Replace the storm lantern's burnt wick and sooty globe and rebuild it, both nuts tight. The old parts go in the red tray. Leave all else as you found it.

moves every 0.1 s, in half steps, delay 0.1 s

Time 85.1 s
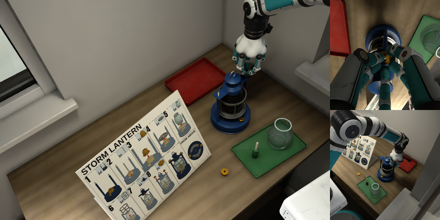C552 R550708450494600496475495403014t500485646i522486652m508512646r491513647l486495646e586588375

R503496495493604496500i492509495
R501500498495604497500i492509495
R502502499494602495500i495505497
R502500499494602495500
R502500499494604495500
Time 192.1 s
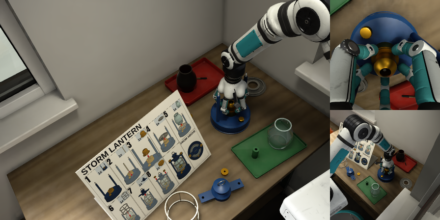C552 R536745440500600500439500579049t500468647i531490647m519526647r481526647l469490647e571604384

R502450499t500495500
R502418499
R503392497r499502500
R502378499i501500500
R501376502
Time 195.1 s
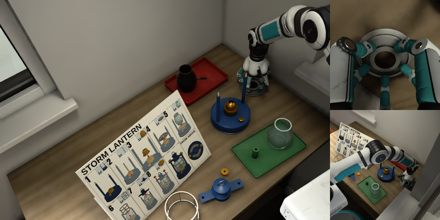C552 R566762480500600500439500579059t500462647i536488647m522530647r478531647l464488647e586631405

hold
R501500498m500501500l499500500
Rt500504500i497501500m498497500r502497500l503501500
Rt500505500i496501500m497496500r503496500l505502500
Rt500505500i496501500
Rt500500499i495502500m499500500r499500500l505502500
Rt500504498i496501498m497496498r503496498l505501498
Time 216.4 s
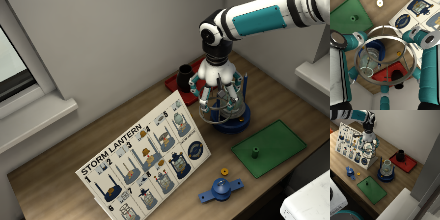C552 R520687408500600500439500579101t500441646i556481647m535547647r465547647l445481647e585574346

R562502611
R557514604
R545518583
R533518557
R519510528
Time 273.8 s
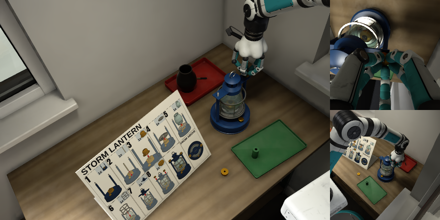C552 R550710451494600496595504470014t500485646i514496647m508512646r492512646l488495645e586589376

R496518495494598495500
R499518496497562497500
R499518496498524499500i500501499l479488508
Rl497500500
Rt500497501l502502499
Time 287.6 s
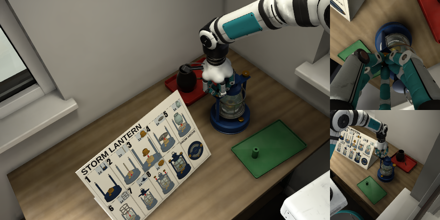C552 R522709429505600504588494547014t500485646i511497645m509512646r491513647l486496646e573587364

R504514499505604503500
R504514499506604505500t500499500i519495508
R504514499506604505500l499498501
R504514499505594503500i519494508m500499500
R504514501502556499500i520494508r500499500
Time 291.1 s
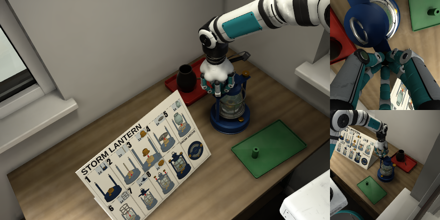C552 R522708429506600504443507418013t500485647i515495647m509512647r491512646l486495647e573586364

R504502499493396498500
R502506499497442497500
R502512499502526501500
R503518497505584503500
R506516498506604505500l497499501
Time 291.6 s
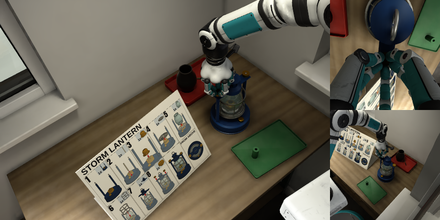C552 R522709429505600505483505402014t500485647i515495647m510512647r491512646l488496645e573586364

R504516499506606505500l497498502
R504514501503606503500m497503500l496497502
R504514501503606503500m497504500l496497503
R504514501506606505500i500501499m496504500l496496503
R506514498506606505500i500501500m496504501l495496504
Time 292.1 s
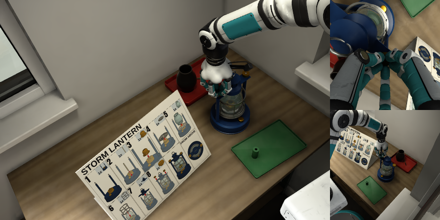C552 R522709429505600504406506467013t500485646i514495647m510510645r491513646l488497645e573587364

R506514498505606503500m496504502
R506514498505606503500l495495504
R506514498505606503500t500499500i500502500
R506514498504606505500m501500500l494495504
R506514498504606505500i500502501l494494504
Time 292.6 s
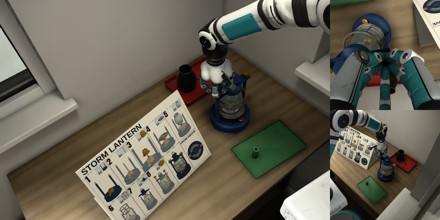C552 R522709429506600505420502560014t500486646i514495646m506514647r491513646l487497645e573587364

R506514498506606505500t500499501
R506514498506606505500m502498500l493494505
R506514498504606505500
R506516498504606505500l493493504
R505516496506606505500t500498501i501501500l492493504
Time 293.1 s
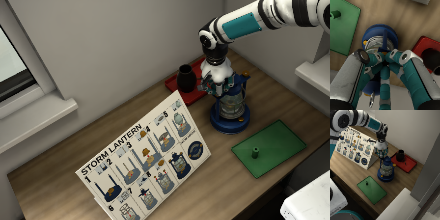C552 R522709429505600504504496600014t500486646i514496647m509513647r491513646l487497646e573587364

R505516496506606505500l492493505
R505516496506606505500
R503516497506606505500i501500500l491492505
R503516497506606505500i500499500
R503516497506606505500t500497502l490491506
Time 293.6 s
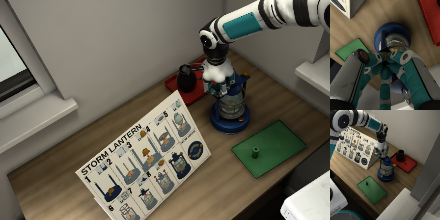C552 R522709429505600504585493552014t500486646i514496647m509512647r491513646l487497645e573587364

R503516497505606503500
R501516498505606503500l490490507
R501516498506606505500l489490506
R502516499507600504500l488489507
R504516499504566501500l486489507
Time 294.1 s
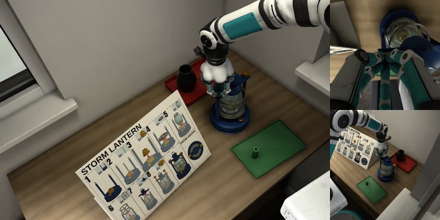C552 R522709429505600504591497459015t500484648i514496647m509512647r491513646l489497645e573587364

R504516499502528499500t500499500
Rl485488508
Rt500500499l484488508
R504514501499496498500m500500499l483488508
R502502501497462497500t500501499l482488508
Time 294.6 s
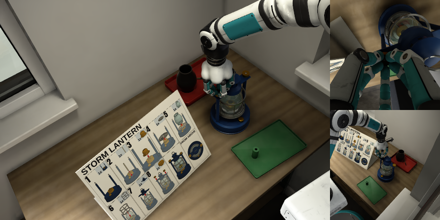C552 R522709429505600504581499442015t500483647i515495647m509512647r491513646l489497645e573586364

R502490501494422495500t500502500l482487509
R502488499494402495500l483490507
R503492497495398497500t500501500l502504499
R505496496495396497500l511509495
R504500499494396495500l512509494
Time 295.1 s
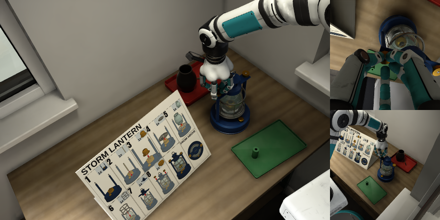C552 R522708429505600504599494515014t500485647i515495647m509512646r491513646l475488652e574586364

R502502501494398495500l508505496
R502502499494398495500
R504498499495396497500
R504498499495396497500
R504498499494398495500
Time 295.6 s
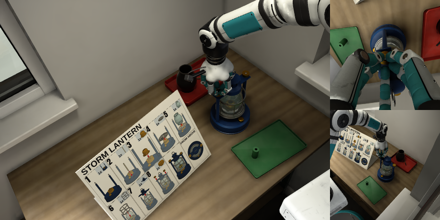C552 R522708429505600504542494591014t500485647i515495647m509512646r491513646l485495647e573586364

R502498499494398495500
R502498499493396496500
R502498499493396496500
R502500499494398495500
R504500499494398495500
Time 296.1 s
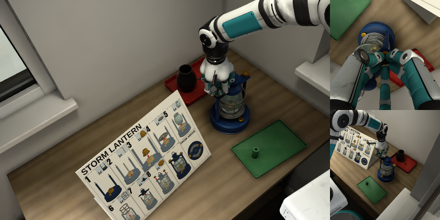C552 R522708429506600504449500586014t500485647i515495647m509512646r491513646l485495647e573586364

R504498499494396495500
R504498499495396497500
R502498499495398497500
R502498499494398495500
R502498499494396495500
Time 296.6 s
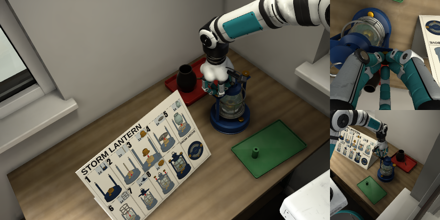C552 R522708429505600504400505506014t500485647i514495647m509512646r491513646l485495647e574586364

R504498499494396495500
R504498499494398495500
R504498499494398495500
R502498499494396495500
R502500499494396495500
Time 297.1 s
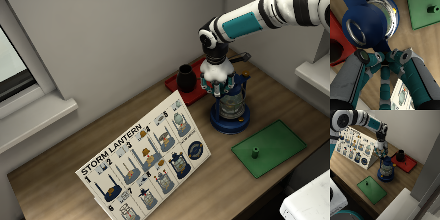C552 R522708429506600504440507421014t500485647i515495647m509512646r491513646l485495647e573586364

R502502499493396498500
R504506499496430499500
R504512501500510500500
R504514499505576503500
R504514499506600505500r499499501
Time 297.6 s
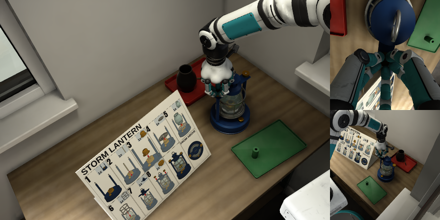C552 R522709429505600504478505403014t500485647i515495647m509512646r493513646l486495647e573587364

R504514499506604505500m500500501r498499501
R504514501505606503500
R504514499505606503500r497499501
R504514501506606505500
R506514500506606505500i500502500r497499502l501501500
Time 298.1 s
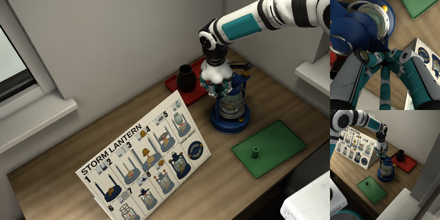C552 R522709429505600504407507463012t500485647i514494646m508511646r492512646l485495647e573587364

R506514500506606505500
R506514500505606503500m501502502
R506514500505606503500i500503501l501501499
R506514498506606505500r497500501
R506514498506606505500i501503501m502502502
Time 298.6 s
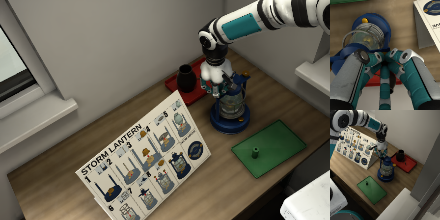C552 R522709429505600505418502557012t500485647i513495646m507511646r491512647l485495647e573587364

R506514500505606503500
R506514500505606503500m502501500r499500500
R506514498506604505500
R506514498506604505500i503502501
R506514498505606503500t500498501i503501502m500499500l502500499
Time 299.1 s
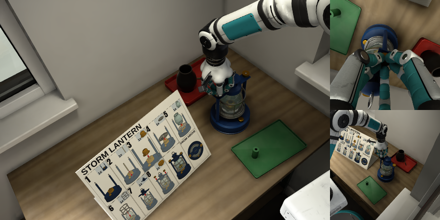C552 R522709429505600505500495600014t500486646i513496646m509513647r490513647l485496647e573587364

R506514498505606503500m499499499r500499499
R506514498506606505500
R506514498506606505500t500497501i503500502
R506514498506606505500i504500502l502499500
R506514498506606505500t500496502r501499499l502498500
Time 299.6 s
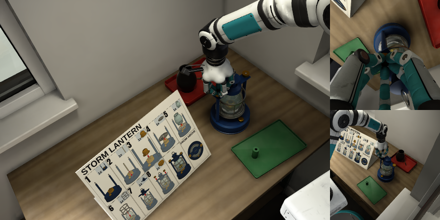C552 R522710429505600505577493563013t500487646i513497646m509512646r490513647l485497646e573587364

R506514498506606505500i504499502l502498500
R504514499505606503500
R504514499505606503500i503498502r500498500l501497501
R504514499506604505500
R504512501503574503500m500499500
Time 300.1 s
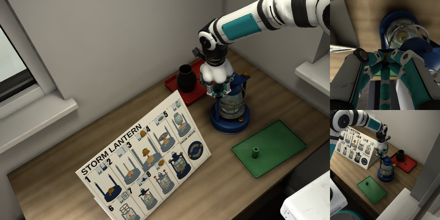C552 R522710429506600504592496462015t500483647i515497647m509513647r492513646l487496645e573587364

R504514501501534502500t500501500i502498501
Ri501498501l499497502
Ri501497501
R504514501500500500500t500502499r498498501
R504504501499470498500l498497502
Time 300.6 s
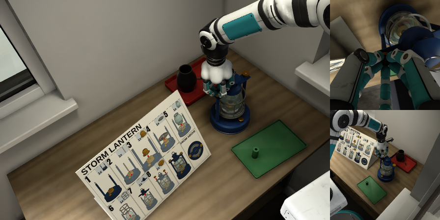C552 R522710429505600504581498441015t500483648i515496647m509512647r492512646l488496646e573587365

R504492501496428495500t500502499l498496502
R504486501494404495500i499500499l497497501
R504488499495398497500r500501500l498500500
R505494496495396497500i498501499r501501500l500502500
R503500497494396495500l500503500
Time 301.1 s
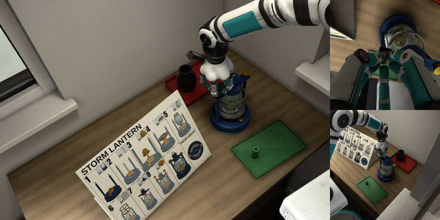C552 R522708429505600504599494511013t500485647i515494647m509512647r490511647l485493647e574586364

R502502499494396495500r501501500
R502502501494396495500i500501500l500501499
R502500501494398495500
R504498499494398495500
R503498497493398496500
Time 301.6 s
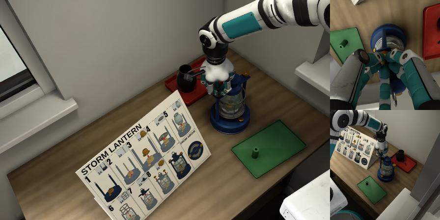C552 R522708429506600504546493589013t500485647i514495647m509512647r491512647l486495647e573586364

R502498499493396498500
R502498501495396497500
R504498499494398495500
R503498497494398495500
R502500499494396495500
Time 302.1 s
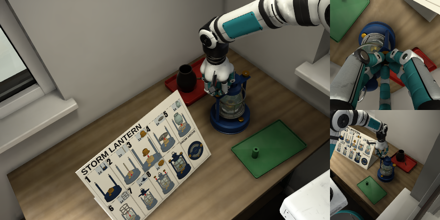C552 R522708429506600504452499588013t500485647i514496647m509512647r491512647l485495646e573586364

R502498499494396495500
R502498499494398495500
R504498499494398495500
R504498499494396495500
R502498499493396496500
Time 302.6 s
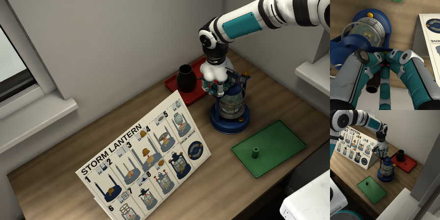C552 R522708429506600504401506510013t500485647i514496647m509512647r491512647l485495646e573586364

R502498499493398496500
R504500499495398497500
R504498499495396497500
R504498499494396495500
R502500499494396495500
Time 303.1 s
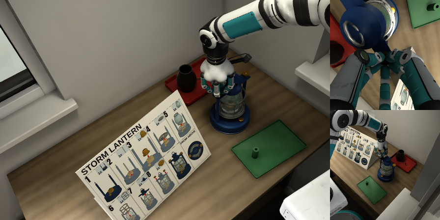C552 R522708429506600504437507423013t500485647i514496647m509512647r491512647l485495646e573586364

R502502499494398495500
R502504499495418497500
R504510499500492500500
R504514499505566503500
R504516499506598505500r499500500
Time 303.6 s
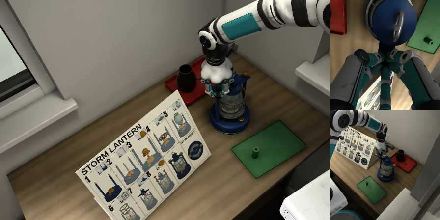C552 R522709429506600504481505402013t500485647i514495646m509512647r493513647l485495646e573587364

R504516499506604505500
R504514501506606505500r498500500
R504514501506606505500i502502501m500501500r498499500
R504514501506606505500i503502502r498499501l501500500
R504514501506606505500r498499501
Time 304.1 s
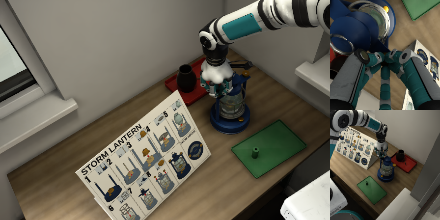C552 R522710429506600504409507459013t500485647i512495645m509512646r492512646l485495647e573587364

R504514501506606505500i504502503
R504514499506606505500i505501503
R504514499506606505500
R504514501506606505500i507501504
R504514501505606503500
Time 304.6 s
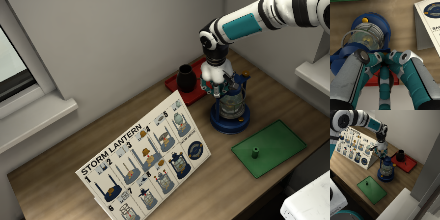C552 R522710429505600504410503544014t500485647i511496644m509512646r491512647l485495647e573587364

R504514501505606503500i508500505l501501499
R504514499505606503500i509500505r500501500
R506514498506606505500t500499500i510500506l502501499
R506514500506606505500i511499506
R506514500505606503500i512499506
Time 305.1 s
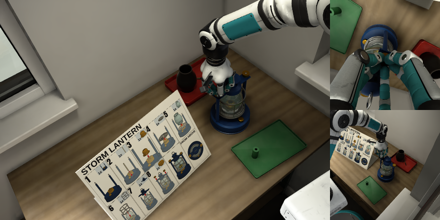C552 R522710429505600504497496600014t500485646i510497644m509512646r490512647l485496647e573587365

R506514498505606503500i513499506
R504514499505606503500i514499507r501500500l503499499
R504514499505606503500i515498507
R504514499507606502500m500499500
R506514498507606504500i516497508
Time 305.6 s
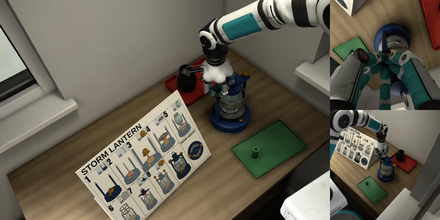C552 R522710429505600504581493558015t500485646i511497645m509513647r491513647l485497646e573587365

R506514500506606505500i517497508l503498500
R504514501505606503500l502497500
R504514501505606503500i517496508
R504514501505606503500i518496507m499499499
R506514500503582503500i518495507
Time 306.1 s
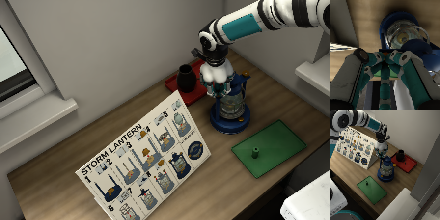C552 R522710429505600505594497465015t500485646i512497646m510513647r491512647l487496646e573587364

R506514500501540502500
Ri518494507m498498499l500498501
R506514500499504498500i518494507
Ri519494507
Ri518494507l499499501
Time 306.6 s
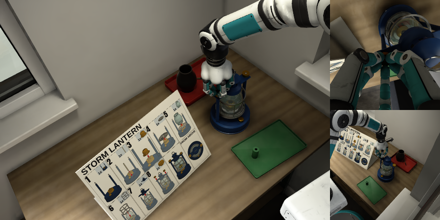C552 R522710429505600505581499441015t500485646i513497646m509513647r491512647l487494646e573587364

Ri518493507m498498499
R504508501498478499500l498500501
R504496501495436497500
R504488501493408496500i510495504l498501501
R504488499494398495500i490503496
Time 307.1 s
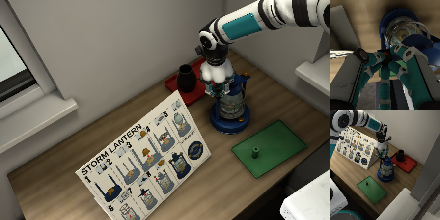C552 R522709429505600504595496469014t500485647i529491653m508512646r491513647l486494647e573586364

R504494499494396495500i486504494m501501500
R503498497494396495500i487504495l500501500
R504502499494398495500l500501499
R504502499494398495500
R502500499494398495500
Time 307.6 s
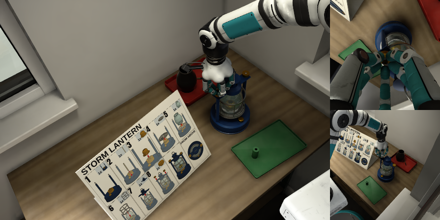C552 R522709429506600504579493561014t500484647i515495647m508512646r491513647l486496647e573586364

R502498499493396496500
R502498499493396496500
R504498499495398497500
R504498499495398497500
R504498499494396495500
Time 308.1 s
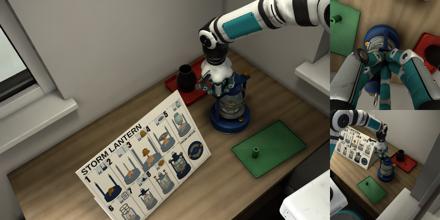C552 R522709429505600504493496600014t500484647i514495647m508512646r491513647l486496646e573586364

R502500499494396495500
R502500499494398495500
R502498499494398495500
R504498499493396496500
R504498499493396496500
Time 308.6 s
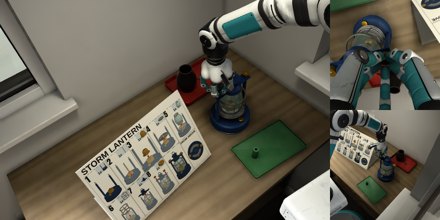C552 R522709429506600504414503550014t500484647i514495647m508512646r491513647l486496646e573586364

R502498501494398495500
R502498499495398497500
R504498499495396497500
R504498499494396495500
R502498499494396495500
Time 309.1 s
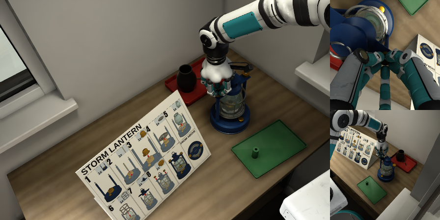C552 R523709429505600504410507456014t500484647i514495647m508512646r491513647l486496646e573586364

R502498499494396495500
R504500499495398497500
R504502499495398497500
R504504499495406497500
R502508499499474498500
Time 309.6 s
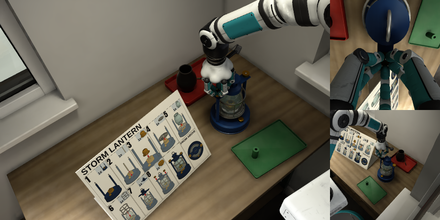C552 R522709429505600504485505401014t500484647i514495647m508512646r491513647l486496646e573586364

R502514499502556501500
R503516497506596505500l499499501
R504516499506604505500m500502502
R506516498505606503500m500503503l498498503
R506514500505606503500m500504503r498500500l497498503
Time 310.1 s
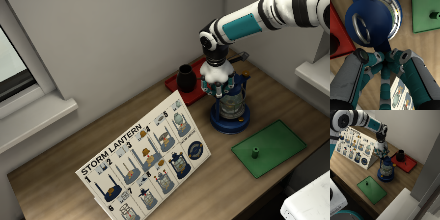C552 R522710429505600505434507425012t500485646i514495647m509509644r492512646l487497645e573587364

R506514500505606503500i500501500m501505504
R506516498504606505500m501506504r499500500l496497503
R506516498504606505500m501507504
R506516498505606503500m502508504
R506516498505606503500m502509504l496497502
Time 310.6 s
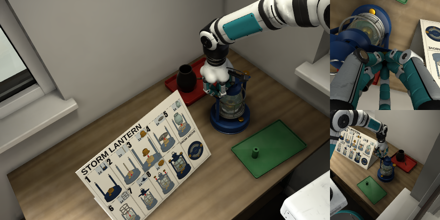C552 R522710429505600505401504513012t500485646i514495647m507508645r491512646l487496646e573587364

R506516498503606503500i501502500m503510505
R506516498503608503500l496497502
R506516498505606503500m504511505l496496503
R506516498505606503500m505511505
R506516498506606505500i502501501m506512506l495496503
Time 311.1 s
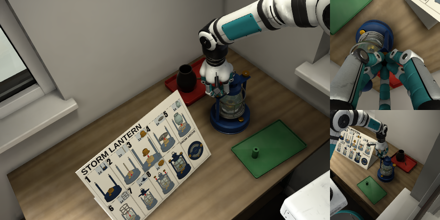C552 R522710429505600505447499585012t500485646i513496646m506509645r491512647l487496646e573587365

R506516498506606505500
R506516498506606505500t500501500m507512506
R504516499504606505500i502499501
R504516499504606505500m508512506l493495504
R504516499506606505500i501499500
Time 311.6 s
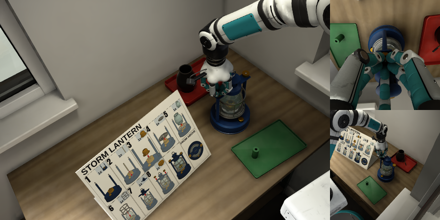C552 R522710429505600504549494587012t500486646i515497647m506512646r491512646l487497645e573587365

R504516499506606505500i499499500
R504516499506606505500m508510506l492494505
R506516498505606503500m508510505
R506516498505606503500t500499500m508510505l491493505
R506516500506606505500m501503500l490492506
